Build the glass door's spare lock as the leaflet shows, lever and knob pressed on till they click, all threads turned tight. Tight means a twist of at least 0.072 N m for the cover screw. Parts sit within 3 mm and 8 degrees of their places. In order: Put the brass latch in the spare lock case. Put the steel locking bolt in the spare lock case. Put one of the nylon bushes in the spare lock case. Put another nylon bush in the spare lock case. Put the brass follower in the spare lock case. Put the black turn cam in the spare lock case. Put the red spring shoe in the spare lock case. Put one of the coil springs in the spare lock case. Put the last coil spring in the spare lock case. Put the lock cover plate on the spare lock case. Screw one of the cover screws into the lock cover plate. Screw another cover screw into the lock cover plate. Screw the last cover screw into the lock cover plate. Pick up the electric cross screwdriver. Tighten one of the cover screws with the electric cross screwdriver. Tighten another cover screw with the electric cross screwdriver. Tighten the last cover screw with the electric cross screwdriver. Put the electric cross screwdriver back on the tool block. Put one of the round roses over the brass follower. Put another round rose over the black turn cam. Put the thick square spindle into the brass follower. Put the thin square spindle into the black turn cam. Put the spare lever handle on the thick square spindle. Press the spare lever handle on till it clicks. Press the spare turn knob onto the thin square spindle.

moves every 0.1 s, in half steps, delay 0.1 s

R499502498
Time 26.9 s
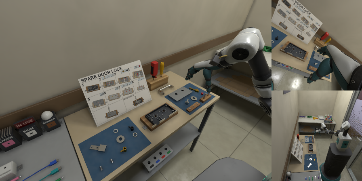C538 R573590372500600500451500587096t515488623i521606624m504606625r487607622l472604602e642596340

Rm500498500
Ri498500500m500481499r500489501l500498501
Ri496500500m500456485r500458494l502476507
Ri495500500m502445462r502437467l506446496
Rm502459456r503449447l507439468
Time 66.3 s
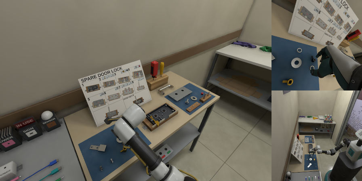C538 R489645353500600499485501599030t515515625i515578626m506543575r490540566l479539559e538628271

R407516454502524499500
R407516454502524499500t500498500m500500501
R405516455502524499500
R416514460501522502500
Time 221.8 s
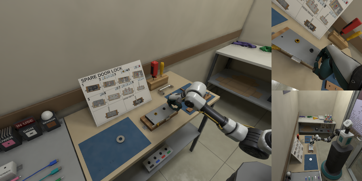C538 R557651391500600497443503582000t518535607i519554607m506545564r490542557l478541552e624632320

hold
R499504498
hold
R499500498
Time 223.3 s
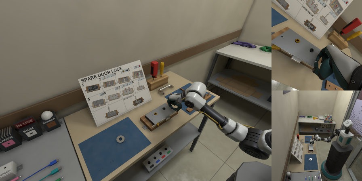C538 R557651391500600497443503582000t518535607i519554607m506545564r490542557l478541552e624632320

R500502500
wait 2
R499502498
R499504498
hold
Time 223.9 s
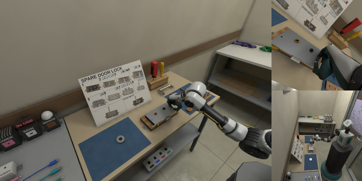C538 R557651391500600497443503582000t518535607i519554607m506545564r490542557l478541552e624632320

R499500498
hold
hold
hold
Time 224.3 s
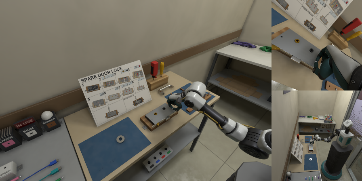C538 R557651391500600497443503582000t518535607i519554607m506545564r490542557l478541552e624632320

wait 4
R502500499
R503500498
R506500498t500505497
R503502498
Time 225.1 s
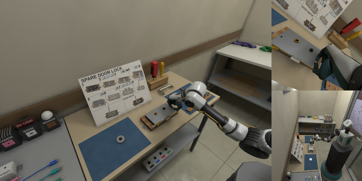C538 R558651391500600497443503582000t518535607i519554607m506545564r490542557l478541552e625632320

hold
hold
R500504497
hold
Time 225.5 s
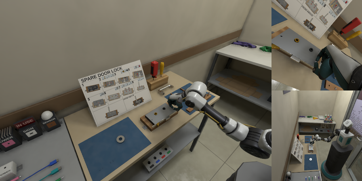C538 R558651391500600497443503582000t518535607i519554607m506545564r490542557l478541552e625632320

R499500498
hold
hold
hold
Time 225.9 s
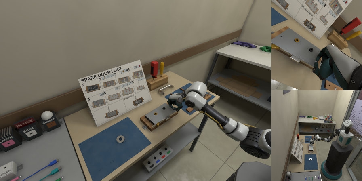C538 R558651391500600497443503582000t518535607i519554607m506545564r490542557l478541552e625632320

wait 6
R498500501
hold
R498502501
R499504498
hold
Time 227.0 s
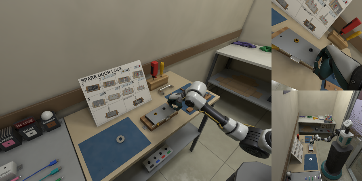C538 R558651391500600497443503582000t518535607i519554607m506545564r490542557l478541552e625632321

hold
hold
hold
hold
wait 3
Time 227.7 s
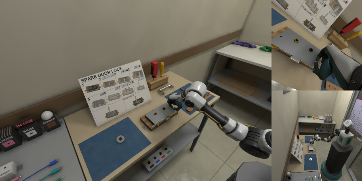C538 R558651391500600497443503582000t518535607i519554607m506545564r490542557l478541552e625632321

R499500498
hold
hold
R498500494
R497500490
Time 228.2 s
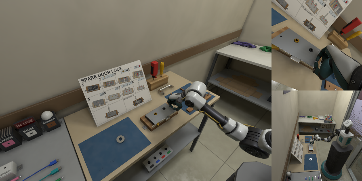C538 R558651391500600497443503582000t518535607i519554608m506545564r490542557l478541552e625632321

hold
hold
R499502498
R499504498
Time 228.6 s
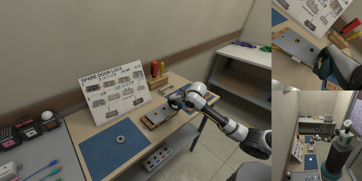C538 R557651390500600497443503582000t518535607i519554608m506545564r490542557l478541552e625632320

Rt500505497i501497499
hold
hold
hold
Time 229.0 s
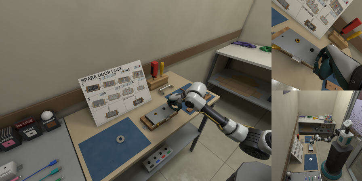C538 R557652390500600497443503582000t517536606i519554608m506545564r490542557l478541552e625632320

hold
hold
hold
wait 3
R500500497
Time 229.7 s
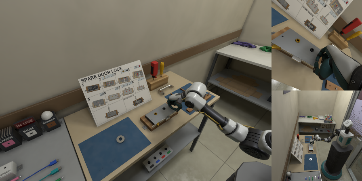C538 R557652390500600497443503582000t517536606i519554608m506545564r490542557l478541552e625632320

R499498498
R498498501
R499500506
hold
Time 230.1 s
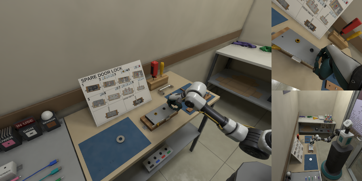C538 R557651390500600497443503582000t517536606i519555608m506545564r490542557l478541552e624632320

hold
R499502498
hold
R499504498
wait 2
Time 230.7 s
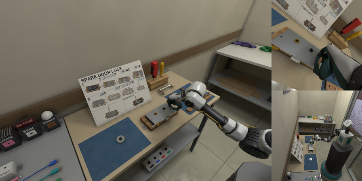C538 R557651391500600497443503582000t517536606i519555608m506545564r490542557l478541552e624632320

hold
hold
Rt501503499
hold
hold
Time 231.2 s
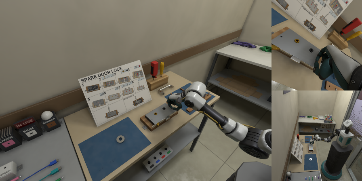C538 R557651391500600497443503582000t517536606i519555608m506545564r490542557l478541552e624632320

hold
R499500498
hold
R500498497
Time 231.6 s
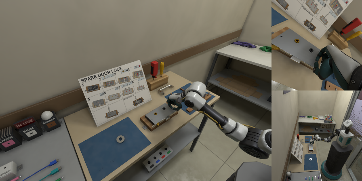C538 R557651391500600497443503582000t518536606i519554608m506545564r490542557l478541552e624632320

R502498496t500504498i500495497
R504500495
hold
R500502497
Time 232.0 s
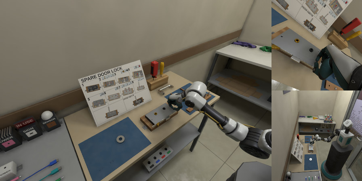C538 R558651391500600497443503582000t517536606i519554608m506545564r490542557l478541552e625632320

hold
R500504497
hold
R499500498
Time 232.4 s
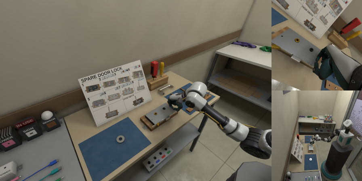C538 R558651390500600497443503582000t517535606i519554608m506545564r490542557l478541552e625632320

hold
hold
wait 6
R496502498
R494502499
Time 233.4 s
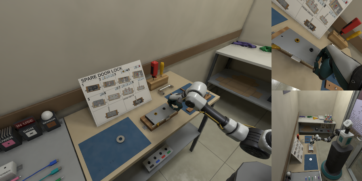C538 R558651390500600497443503582000t517535606i519554608m506545564r490542557l478541552e625632320

R494502499
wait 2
R499502498
hold
R499504498
hold
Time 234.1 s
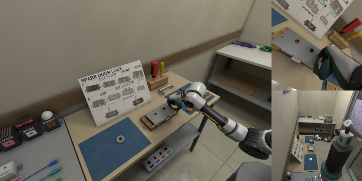C538 R557652391500600497443503582000t517535606i519554608m506545564r490542557l478541552e624632320

hold
R500502497
hold
hold
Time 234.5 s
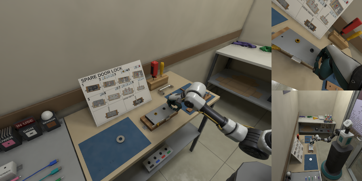C538 R557652391500600497443503582000t517535606i519554608m506545564r490542557l478541552e624632320

hold
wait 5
R499500498
R499496498
R497496500
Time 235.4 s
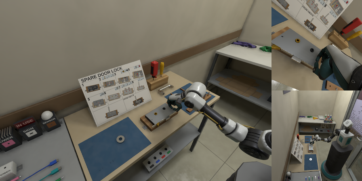C538 R557652390500600497443503582000t517535606i519554608m506545564r490542557l478541552e624632320

R497498502
hold
hold
hold
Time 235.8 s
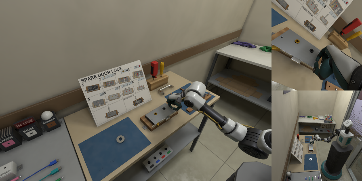C538 R557651391500600497443503582000t517535606i519554608m506545564r490542557l478541552e624632320

R499502498
R499504498
hold
R499502498
hold
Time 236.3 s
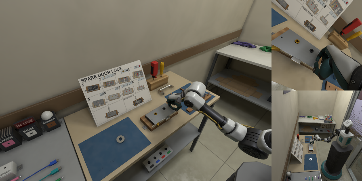C538 R557651391500600497443503582000t517535606i519554608m506545564r490542557l478541552e624632320

hold
hold
hold
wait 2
R502500499
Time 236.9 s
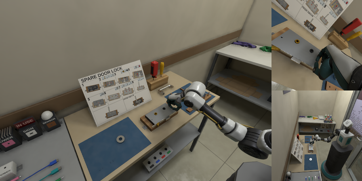C538 R557651391500600497443503582000t517535606i519554608m506545564r490542557l478541552e623632320

hold
R504500495
R504500492
R506500491
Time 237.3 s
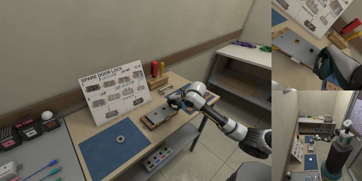C538 R557651391500600497443503582000t517535606i519554608m506545564r490542557l478541552e624632320

hold
R500502497
hold
R499504498
hold
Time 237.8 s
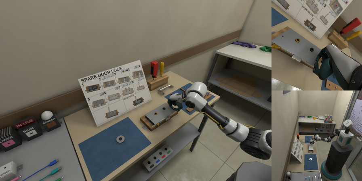C538 R558651390500600497443503582000t517535606i519554608m506545564r490542557l478541552e625632320

R499504498
R499500498
hold
hold
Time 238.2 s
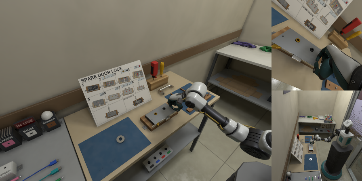C538 R558651390500600497443503582000t517535606i519554608m506545564r490542557l478541552e625632320

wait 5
R500502500
R499502506
R496502508
R499502496
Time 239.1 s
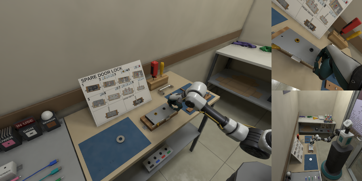C538 R558651391500600497443503582000t517535606i519554608m506545564r490542557l478541552e625632320

hold
hold
hold
hold
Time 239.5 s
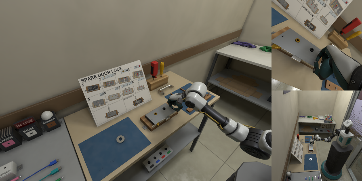C538 R558651390500600497443503582000t517535606i519554608m506545564r490542557l478541552e625632320

hold
R499498498
R499496498
R500494500
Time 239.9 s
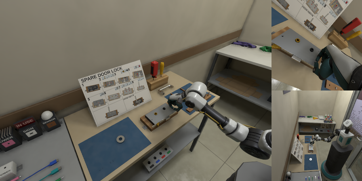C538 R558651390500600497443503582000t517535606i519554608m506545564r490542557l478541552e625632320

R500494500501500502500
R500496500500500510500
R502498499497500520500
R504500499496500525500
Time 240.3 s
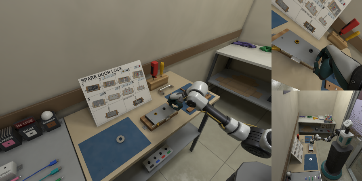C538 R558650390496600496443500582000t517535606i519554608m506545564r490542557l478541552e627632321

R503500500497500527500
R502502499497500530500
R502502499496500528500
R502502499498500524500
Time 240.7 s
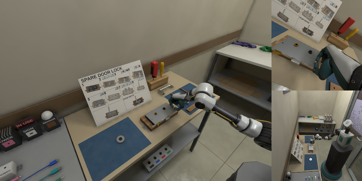C538 R558650391477597493443492582000t517535606i519554608m506545564r490542557l478541552e641628323

R500502500499500518500
R500502500499500513500
R500502500499500508500
hold
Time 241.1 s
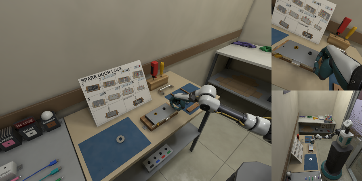C538 R557650391465593492445487582000t517535606i519554608m506545564r490542557l478541552e649624324

hold
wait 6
R498502497
R498504497
R499506496
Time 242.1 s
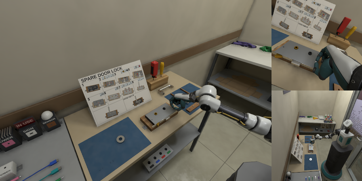C538 R557650391464593492445486582000t517535606i519554608m506545564r490542557l478541552e650624324

hold
R499504498
R499504498
hold
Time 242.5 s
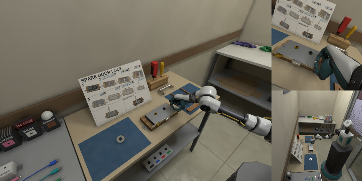C538 R557651390464593492445486582000t517535606i519554608m506545564r490542557l478541552e650624324

hold
R499502498
hold
hold
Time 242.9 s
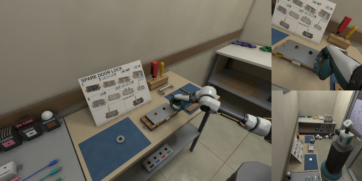C538 R557651390464593492445486582000t517535606i519554608m506545564r490542557l478541552e650624323

R499504498
hold
hold
R500502500
